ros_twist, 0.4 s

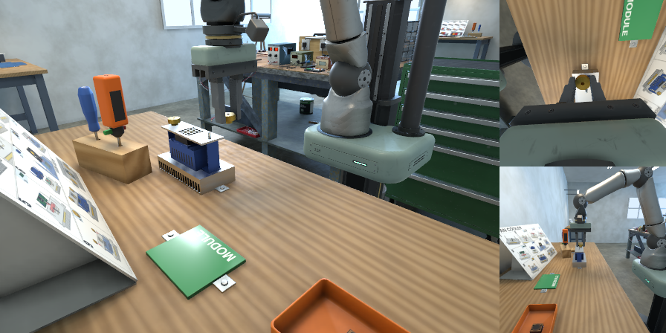R 523 34 166, 0 0 -100, 100 2 0, 27. Base. Camera 875 474 321, -61 -67 -42, -73 68 -2

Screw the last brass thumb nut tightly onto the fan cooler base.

twist: {linear: {x: 0.008, y: -0.063, z: -0.012}, angular: {x: 0.00, y: 0.00, z: 1.93}}
gripper: {position: 0.000}
cmd_vel: {linear: {x: 0.000, y: 0.000}, angular: {z: 0.000}}
